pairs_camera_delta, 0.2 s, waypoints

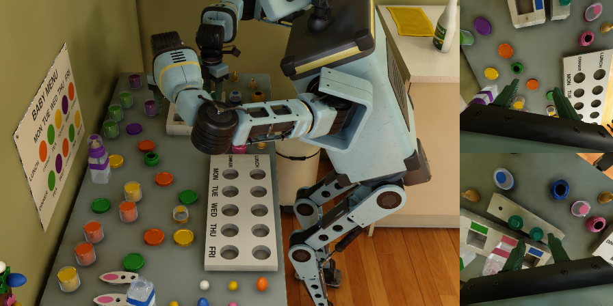R -55 -194 1730, 1 77 63, 63 49 -60, 45. L -165 -117 1505, 1 78 63, 91 25 -32, 68. Base. Camera 1050, 0 -78 -63

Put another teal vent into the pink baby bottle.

R: position x=+0 y=+2 z=+2 rotation rx=-0.1 ry=+0.0 rz=+0.0 | L: position x=+0 y=+0 z=+0 rotation rx=+0.0 ry=+0.1 rz=+0.1 | base forward=+0 left=+0 turn_left=+0.0
